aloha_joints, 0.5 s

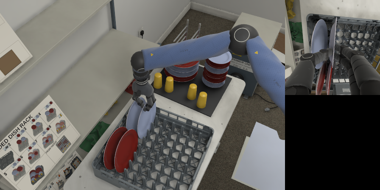R joints 109 15 -127 74 -68 28 -55, 920 -127 983, -6 -3 -100, -93 -37 6, 0, tips 0 -10 176, 15 10 178, -15 10 178. Torso joints 720. Base. Camera 168 545 2219, 50 -43 -75, -67 -74 -1
[1.908, 0.268, -2.220, 1.287, -1.179, 0.490, -0.962, 0.00, 0.000, -0.010, 0.176, 0.015, 0.010, 0.178, -0.015, 0.010, 0.178, 0.720, 0.000, 0.000, 0.000]

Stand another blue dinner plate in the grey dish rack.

[1.936, 0.276, -2.201, 1.271, -1.230, 0.535, -0.922, 0.14, 0.000, -0.024, 0.176, 0.015, 0.025, 0.178, -0.015, 0.024, 0.178, 0.720, 0.000, 0.000, 0.000]
